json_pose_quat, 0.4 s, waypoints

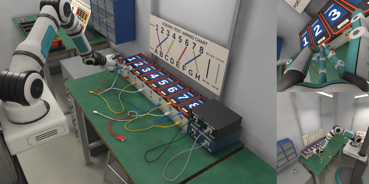R 662 403 119, 86 2 -50, -50 8 -86, 1, tips 0 -6 145, 101 -33 138, 7 9 148, -6 6 146, -102 -33 138. Base. Camera 29 -805 861, 43 70 -57, 85 -53 -1
{"arm": {"position": [0.662, 0.403, 0.119], "rotation": [0.373, -0.593, 0.632, -0.332], "gripper": 0.001, "thumb": [0.000, -0.006, 0.145], "index": [0.101, -0.033, 0.138], "middle": [0.007, 0.009, 0.148], "ring": [-0.006, 0.006, 0.146], "little": [-0.102, -0.033, 0.138]}, "base": [0.000, 0.000, 0.000]}

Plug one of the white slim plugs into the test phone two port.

{"arm": {"position": [0.666, 0.402, 0.118], "rotation": [0.373, -0.593, 0.630, -0.336], "gripper": 0.000, "thumb": [0.000, -0.005, 0.145], "index": [0.100, -0.033, 0.139], "middle": [0.004, 0.004, 0.145], "ring": [-0.004, 0.006, 0.145], "little": [-0.102, -0.033, 0.137]}}
